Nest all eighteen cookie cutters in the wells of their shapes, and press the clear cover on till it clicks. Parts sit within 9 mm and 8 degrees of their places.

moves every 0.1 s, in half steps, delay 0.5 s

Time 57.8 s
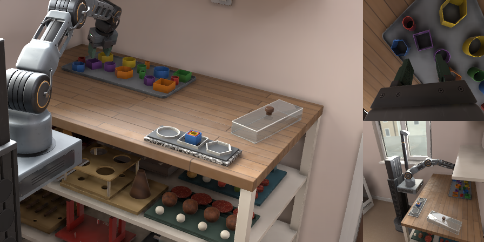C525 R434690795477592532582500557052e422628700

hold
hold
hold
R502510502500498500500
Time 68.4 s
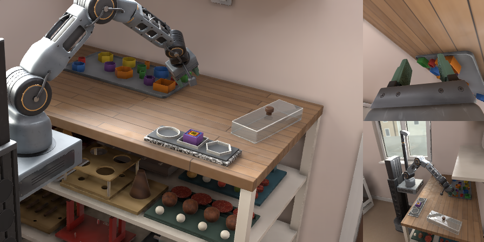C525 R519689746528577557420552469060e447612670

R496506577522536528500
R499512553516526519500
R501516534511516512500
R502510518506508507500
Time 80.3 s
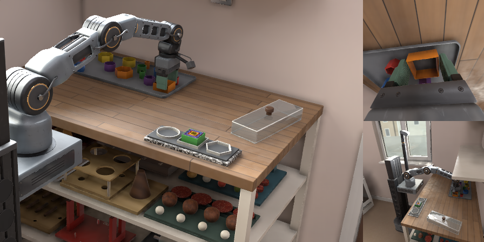C525 R502704756500600500456500410068e449639692

hold
hold
R500500500500500500495
hold
R500500500500500500495
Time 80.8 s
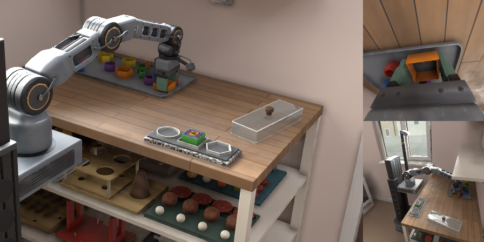C525 R502704756500600500456500410063e449639692

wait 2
R500478500
R500458498
R502448489500496500500
R505450478500492500504
R509456457500484500500
R513462438500476500500
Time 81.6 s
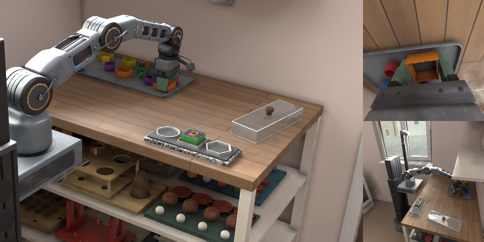C525 R502705756500600500456500410060e449640692

R517470420498468500500
R520476412498464500500
R521484407500462500500
R521492407500462500500
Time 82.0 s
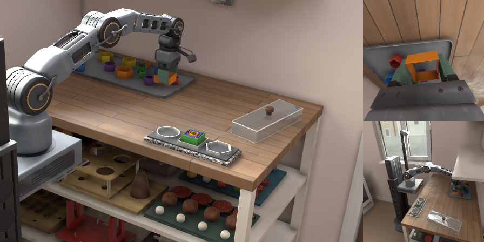C525 R502695754500600500458500409060e448634689

R519498408498464500500
R519498408498464500500
R521498407500462500500
R521500407500462500500
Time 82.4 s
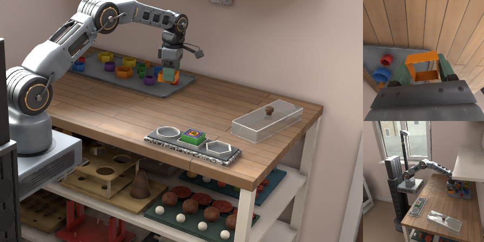C525 R505688739500600500479500402060e447620680

R521500409498462500500
R521498407498462500500
R521498407500462500500
R519500408500462500500
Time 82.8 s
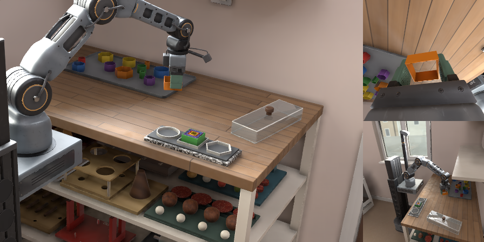C525 R509687719500600500507500400060e447610669

R519500410498462500500
R521500407498462500500
R521500407500462500500
R521500407500462500500
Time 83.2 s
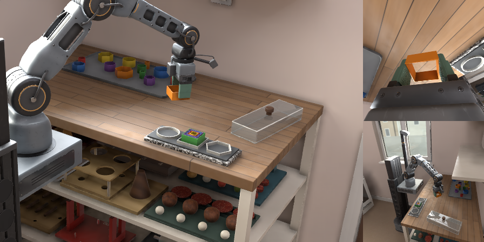C525 R514687699500600500534500406060e446605659

R521500407498462500500
R521500409498464500500
R517504420500468500500
R515508435500474500500
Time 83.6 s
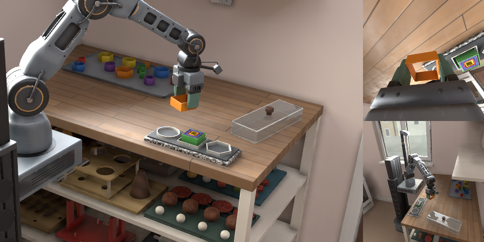C525 R518687679500600500559500419060e446602651

R509512455498480500500
R506514472498488500500
R503512487500494500500
R501506496
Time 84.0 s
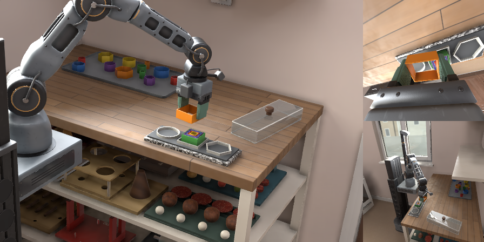C525 R522687659500600500579500439060e447601643

hold
R500500500
hold
hold
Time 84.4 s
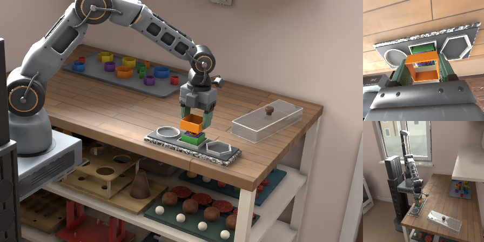C525 R524690649500600500587500451060e449602640

R498508502
R497518505500500498500
R497528503
R498532500
R500534500
R500532500
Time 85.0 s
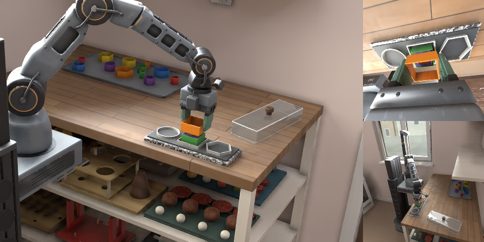C525 R525691648500600500588500452060e450603639

R498522500
R500510500
R500504500
hold
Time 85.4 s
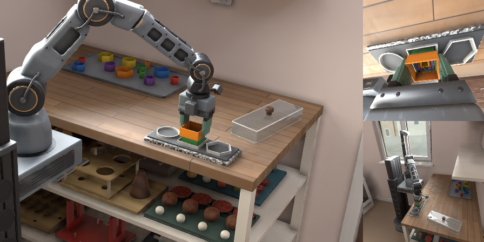C525 R524696649500600500588499452060e451604640

hold
R500502500500500500510
R500502500500500500508
hold
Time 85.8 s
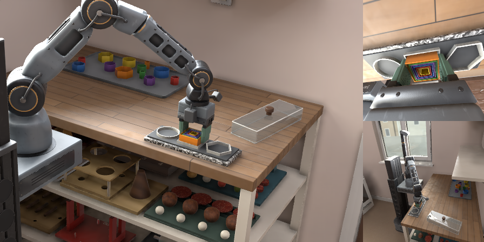C525 R524701649500600500588500452060e453605640

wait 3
R500490500
R500468500
R497452507500502500495
R494448518502502500500
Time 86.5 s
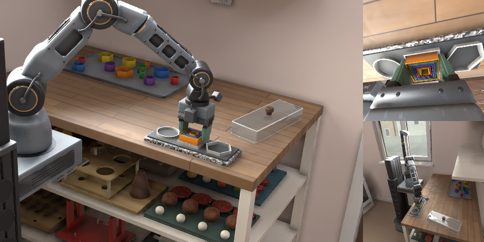C525 R524701649500600500588500452066e453605640

R488462537502502500495
R480482560503504497500
R473496582503506497495
R468500595505506497500
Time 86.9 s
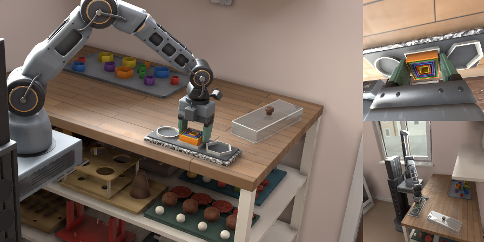C525 R524698649500600500588500452068e452604640

R465500604505508497495
R465500604505508497500
R466500606505508497495
R464500606505508497500
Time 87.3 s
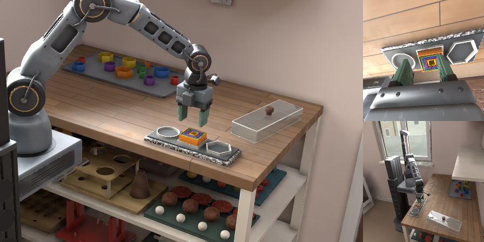C525 R521690656501600502587500450058e447601642

R464500606505508497495
R463500604507506496500
R465500604507506496495
R466500606505508497500
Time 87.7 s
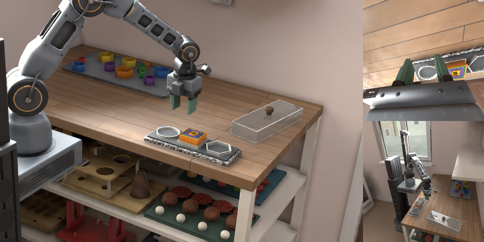C525 R515690678504600505584499445048e443600649

R466500606505508497495
R466500606505506497500
R465500604505506497500
R465500604505508497500
